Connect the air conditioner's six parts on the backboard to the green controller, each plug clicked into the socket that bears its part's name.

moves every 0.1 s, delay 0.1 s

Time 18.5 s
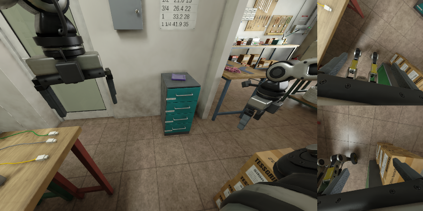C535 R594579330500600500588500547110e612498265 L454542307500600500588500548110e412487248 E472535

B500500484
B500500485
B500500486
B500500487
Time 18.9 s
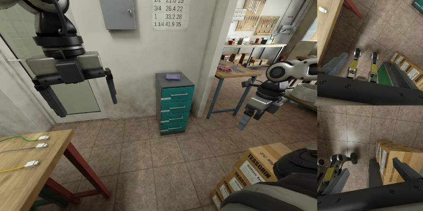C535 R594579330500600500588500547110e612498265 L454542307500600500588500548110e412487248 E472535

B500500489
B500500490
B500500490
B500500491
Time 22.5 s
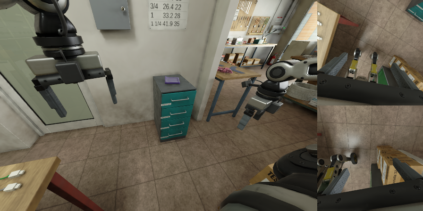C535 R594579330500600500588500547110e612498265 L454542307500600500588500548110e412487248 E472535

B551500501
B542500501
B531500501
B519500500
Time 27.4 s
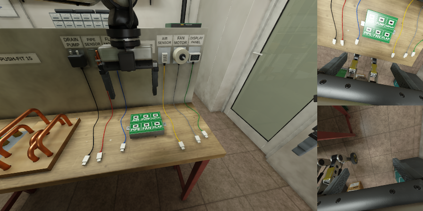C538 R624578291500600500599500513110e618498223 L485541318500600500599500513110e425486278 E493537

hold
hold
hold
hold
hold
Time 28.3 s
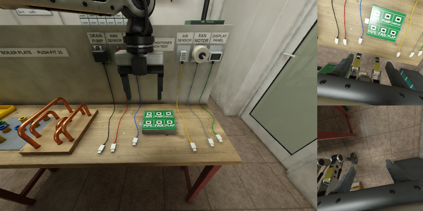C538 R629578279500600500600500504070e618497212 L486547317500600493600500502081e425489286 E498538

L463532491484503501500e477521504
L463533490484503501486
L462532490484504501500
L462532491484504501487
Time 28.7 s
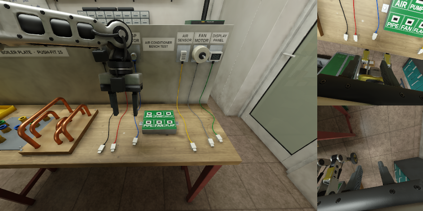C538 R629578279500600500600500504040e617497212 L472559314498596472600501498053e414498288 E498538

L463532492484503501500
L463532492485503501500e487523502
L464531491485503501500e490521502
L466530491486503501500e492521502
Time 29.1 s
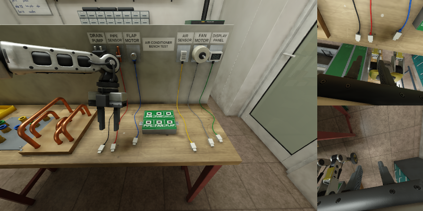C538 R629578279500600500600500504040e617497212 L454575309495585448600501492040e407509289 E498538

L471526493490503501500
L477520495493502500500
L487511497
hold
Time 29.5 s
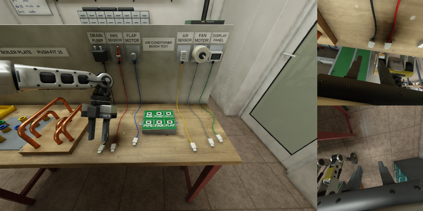C538 R629578279500600500600500504040e617497212 L442585306493576436599499489040e403518289 E498538

L500500500
R500500500
hold
R499501501
R496503504501501502500
R492506508502502504500
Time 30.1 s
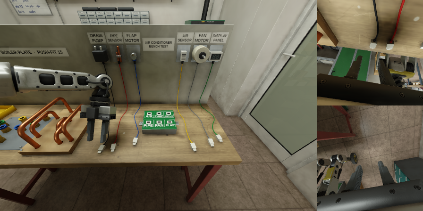C538 R629578279500600500600500504040e618497212 L442586306493577436599499488040e403518289 E498538

R488509511503503505500e507511503
R483512516504504507500e510517504
R477514520504505509500e512521507
R472515524504505511500e512523510
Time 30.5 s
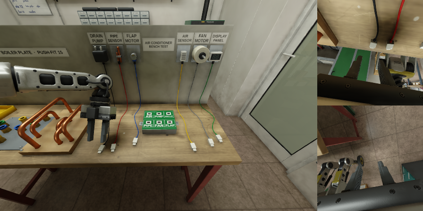C538 R623583285490599505600510499040e620502214 L442586306493577436599499488040e403518289 E498538

R467514527505505513500e512526513
R461513530505506514500e512529516
R454511534504506515500e512531520
R449509534503505517500e510532525
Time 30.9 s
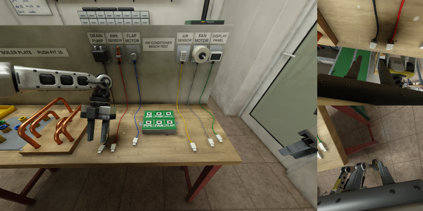C538 R609588295474596513596527493040e626514220 L442586306493577436599500488040e403518289 E498538

R446507531500504517500e508532528
R442505527497502517500e505532534
R438501526496500517500
R436498523494499516500
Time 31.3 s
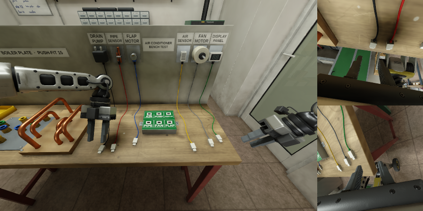C538 R582592310449585514584552487040e629528233 L442586306493577436599500488040e403518289 E498538

R435497517492496513500e494523546
R436496510490493511500e489516549
R440494505488491508500e485512549
R448498496486487503500e480505551
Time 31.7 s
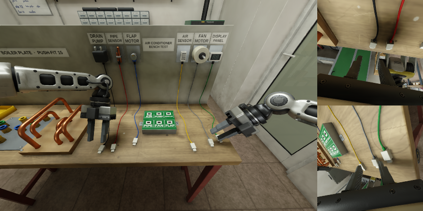C538 R554590317434575498574565484040e626538253 L442586306493577436599500488040e403518289 E498538

R457501487485484498500e477497549
R466500485485482494500e474493546
R474499485486482491500e470487545
R481498487488484488500e469481540
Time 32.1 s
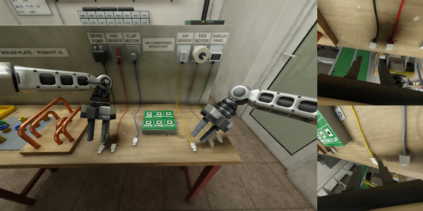C538 R537590313439573469579560487040e616538275 L442586306493577436599500488040e403518289 E498538

R488495490489485486500e468478535 Le500500500
R493493492491487485500e467475530
R497492494493489484500e467473525
R501490497494490483500e468474520
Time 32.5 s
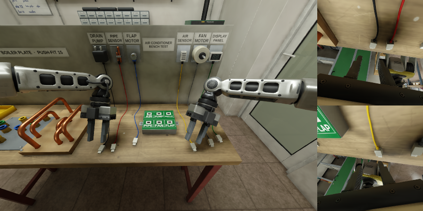C538 R531588307468576444592538500040e602529290 L442586306493577436599500488040e403518289 E498538

R503489499496492484500e471476515
R504489501497494485500e473476511
R505489502498495486500e475477508
R505490502499496488500e479481505
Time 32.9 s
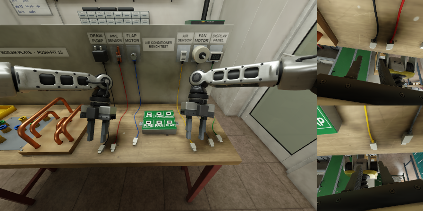C538 R532583307494577437598515509040e589518297 L442586306493577436599500488040e403518289 E498538

R504491502500497490500e483485503
R504492502500498492500e487488502
R503494502500499495500e491491501
hold
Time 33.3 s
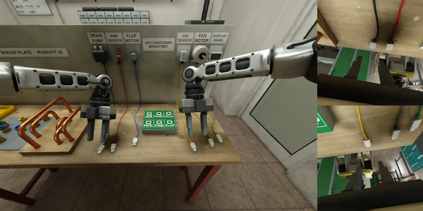C538 R534579308507577436599501512040e581510299 L442586306493577436599500488040e403518289 E498538

R500500500500500499500
hold
hold
R500516501500500500497e502515504
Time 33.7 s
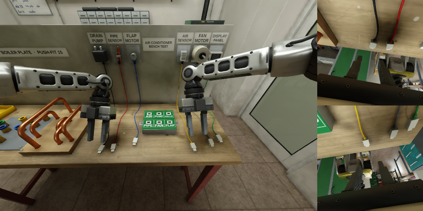C538 R534579308508577436599500513040e580509299 L442586306493577436599500488040e403518289 E498538

R500532502499500500494e500527508
R500537503
R499534503500499501496
R500527501
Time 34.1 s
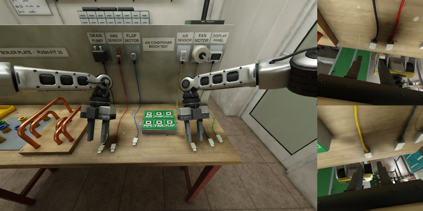C538 R534591309508576436599500513030e579518301 L442586306493577436599500488040e403518289 E498538

R500520500
R500511501
hold
R500500500
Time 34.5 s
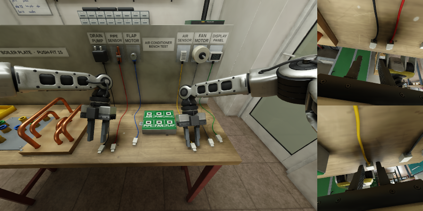C538 R534598310508576436599501513030e578523303 L442586306493577436599500488040e403518289 E498538

R500500499500500500470
hold
hold
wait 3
R496487503503501500500
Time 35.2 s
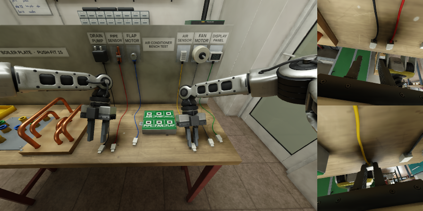C538 R534599309508576436599501513017e578523303 L442586306493577436599500488040e403518289 E498538

R493475505507501500500
R491471506512500501500
R490474507516501501500
R487477508518501501500
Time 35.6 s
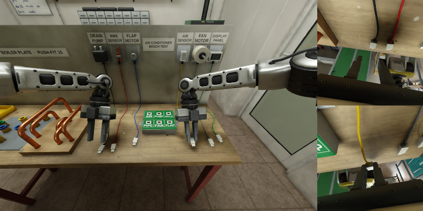C538 R532590311507583444599500513017e580517301 L442586306493577436599499488040e403518289 E498538

R484480510518501501500
R482484512517501501500
R480488513517501502500
R478493514518501502500
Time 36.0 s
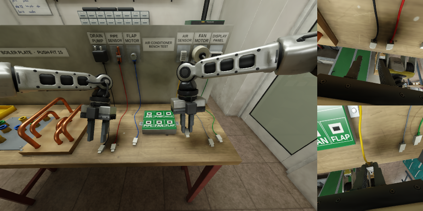C538 R525581316505595468599498511017e581507298 L442586306493577436599500488040e403518289 E498538

R478496514518501501500e487484498
R477498515518501501500e484484498
R477500515518501501500
R478500515518501501500
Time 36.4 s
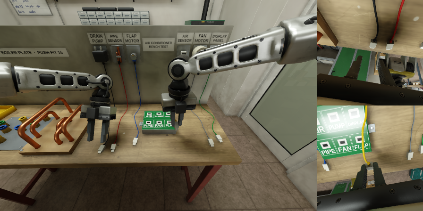C538 R515579322503600495600497508017e576500297 L442586306493577436599500488040e403518289 E498538

R478499515518501502500
R477499515518501502500
R477499515518501501500
R477499515518501501500e472488497
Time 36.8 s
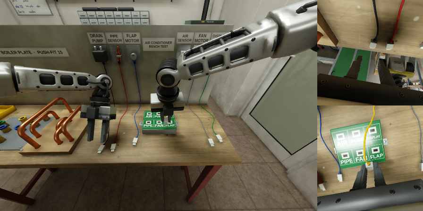C538 R505579328501598522600497506017e567496296 L442586306493577436599500488040e403518289 E498538

R478499515518501501500
R478499516518501501500
R478500516518501502500
R480501518518502502500
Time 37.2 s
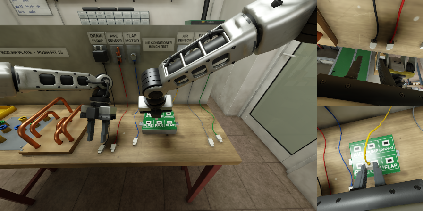C538 R495579335501588547600497504017e555492295 L442586306493577436599500488040e403518289 E498538

R483502520518501502500
R488504523517501501500
R493506525516501501500e487519509
R497509521511501501500e498524513
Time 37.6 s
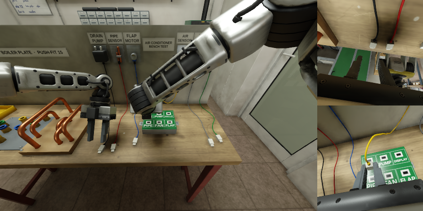C538 R488580344500572569600499502017e543494296 L442586306493577436599500488040e403518289 E498538

R499510515505500501500e504523512
R500506508502500500500e504514507
hold
hold
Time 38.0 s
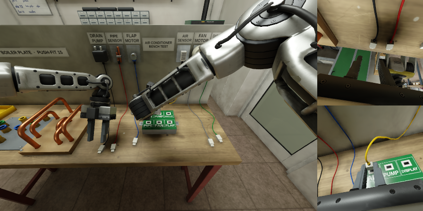C538 R487583351500565576600500501017e543503300 L442586306493577436599500488040e403518289 E498538

hold
R500505499500499500500
R500509498
R500509498500499500500
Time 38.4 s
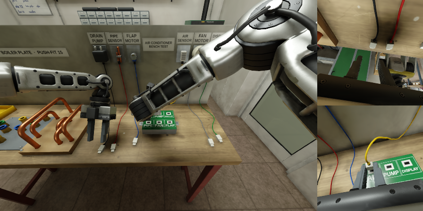C538 R487585351499564576600500501017e543503301 L442586306493577436599500488040e403518289 E498538

R500507500e504509504
R500507501499500500500e507513506
R500509501498500500500e506512505
R501512501498500500500
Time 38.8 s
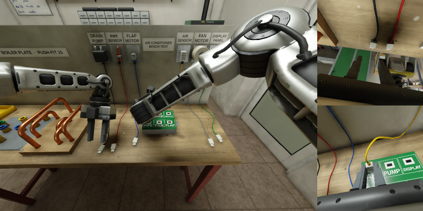C538 R487587351499565576600500502017e544507302 L442586306493577436599500488040e403518289 E498538

R501515502497500500500
R501518502496500500500
R501519503496500500500
R501520503495500500500
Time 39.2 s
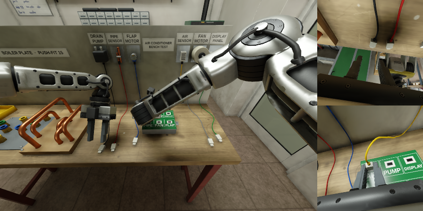C538 R487589351498565576600500502017e545510304 L442586306493577436599500488040e402518290 E498538

hold
R501513502496500499500
R501506501498500500500
R500502500500500500500
